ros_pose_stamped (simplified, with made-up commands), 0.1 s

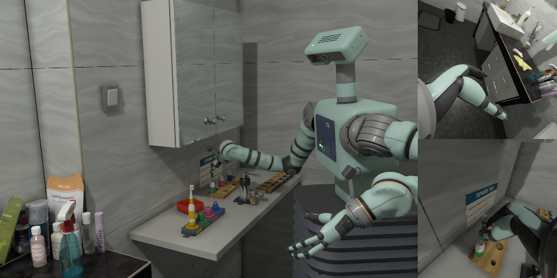R 449 -558 894, 55 -25 -80, -35 -94 6, 0, tips 13 32 104, 13 49 105, 6 38 53. L 295 456 1034, 64 -68 -37, -52 -73 45, 81, tips 13 10 103, 18 -89 104, 3 -89 105. Base. Camera 510 1225 1401, -3 -98 -19, -100 3 -3
right_pose: {position: {x: 0.4489, y: -0.5582, z: 0.8943}, orientation: {x: 0.935, y: -0.158, z: 0.306, w: 0.084}}
right_gripper: {position: 0.0000}
right_thumb: {thumb_x: 0.0130, thumb_y: 0.0322, thumb_z: 0.1044}
right_index: {index_x: 0.0132, index_y: 0.0491, index_z: 0.1055}
right_middle: {middle_x: 0.0057, middle_y: 0.0376, middle_z: 0.0534}
left_pose: {position: {x: 0.2948, y: 0.4562, z: 1.0338}, orientation: {x: 0.817, y: -0.128, z: 0.444, w: 0.346}}
left_gripper: {position: 0.0806}
left_thumb: {thumb_x: 0.0127, thumb_y: 0.0103, thumb_z: 0.1033}
left_index: {index_x: 0.0178, index_y: -0.0890, index_z: 0.1043}
left_middle: {middle_x: 0.0034, middle_y: -0.0895, middle_z: 0.1053}
base: {forward: 0.0000, left: 0.0000, turn_left: 0.000}

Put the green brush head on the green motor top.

right_pose: {position: {x: 0.4493, y: -0.5581, z: 0.8848}, orientation: {x: 0.935, y: -0.158, z: 0.306, w: 0.083}}
right_thumb: {thumb_x: 0.0138, thumb_y: 0.0439, thumb_z: 0.1004}
right_index: {index_x: 0.0152, index_y: 0.0377, index_z: 0.1010}
right_middle: {middle_x: 0.0057, middle_y: 0.0376, middle_z: 0.0533}
left_pose: {position: {x: 0.2949, y: 0.4561, z: 1.0338}, orientation: {x: 0.817, y: -0.128, z: 0.444, w: 0.346}}
base: {forward: 0.0000, left: 0.0001, turn_left: 0.000}
